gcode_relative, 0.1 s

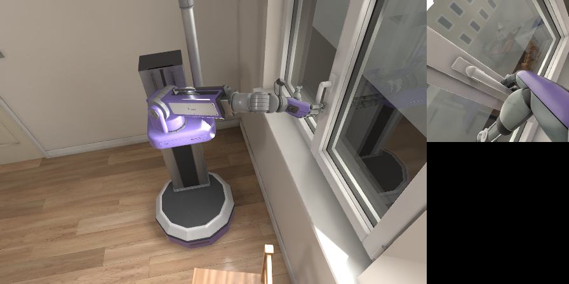R 312 591 1293, -64 76 -14, 76 58 -30, 93, tips 15 -10 122, 22 102 119, 4 105 123, -13 108 118, -28 102 98. Camera 1080 145 1944, -69 4 -72, 15 98 -9

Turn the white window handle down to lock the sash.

G91 G1 X-1.6 Y0.1 Z1.2 A0.1 B1.8 C0.2 S93.0
M100 (ring) 1.0 -1.3 0.1
